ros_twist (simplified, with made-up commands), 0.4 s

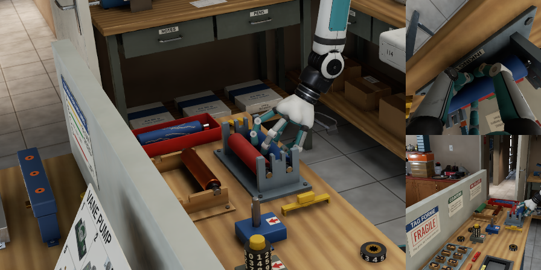R 531 1 46, 59 0 -81, 81 0 59, 58, tips 0 -13 143, 19 -13 144, 26 41 146, -26 41 146, -20 -13 144. Base. Camera 1151 1349 844, -28 -85 -45, -93 35 -8

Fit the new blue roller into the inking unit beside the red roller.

twist: {linear: {x: 0.000, y: 0.000, z: 0.000}, angular: {x: 0.00, y: 0.00, z: 0.00}}
gripper: {position: 0.076}
thumb: {thumb_x: 0.000, thumb_y: -0.035, thumb_z: 0.009}
index: {index_x: 0.021, index_y: -0.048, index_z: 0.010}
middle: {middle_x: 0.045, middle_y: 0.085, middle_z: 0.027}
ring: {ring_x: -0.043, ring_y: 0.085, ring_z: 0.026}
little: {little_x: -0.023, little_y: -0.051, little_z: 0.014}
cmd_vel: {linear: {x: 0.000, y: 0.000}, angular: {z: 0.000}}
